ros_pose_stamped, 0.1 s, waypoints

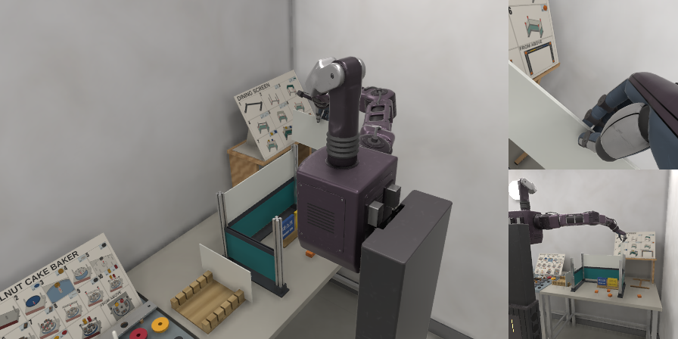R 513 -621 476, 27 -4 -96, 14 -99 8, 0, tips 12 33 104, 18 45 105, 3 44 105, -11 41 103, -23 40 91. Base. Camera -349 692 1157, 59 -63 -50, -75 -65 -7
pose: {position: {x: 0.5126, y: -0.6206, z: 0.4762}, orientation: {x: 0.987, y: 0.074, z: 0.136, w: 0.031}}
gripper: {position: 0.0000}
thumb: {thumb_x: 0.0120, thumb_y: 0.0335, thumb_z: 0.1037}
index: {index_x: 0.0179, index_y: 0.0447, index_z: 0.1051}
middle: {middle_x: 0.0033, middle_y: 0.0435, middle_z: 0.1046}
ring: {ring_x: -0.0115, ring_y: 0.0414, ring_z: 0.1029}
little: {little_x: -0.0232, little_y: 0.0399, little_z: 0.0913}
base: {forward: 0.0000, left: 0.0000, turn_left: 0.000}

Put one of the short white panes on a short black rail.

pose: {position: {x: 0.5073, y: -0.6202, z: 0.4609}, orientation: {x: 0.987, y: 0.074, z: 0.136, w: 0.031}}
thumb: {thumb_x: 0.0118, thumb_y: 0.0586, thumb_z: 0.0906}
index: {index_x: 0.0161, index_y: 0.0275, index_z: 0.0961}
middle: {middle_x: 0.0037, middle_y: 0.0385, middle_z: 0.1018}
ring: {ring_x: -0.0110, ring_y: 0.0391, ring_z: 0.1017}
little: {little_x: -0.0224, little_y: 0.0388, little_z: 0.0908}
base: {forward: 0.0001, left: 0.0000, turn_left: 0.000}
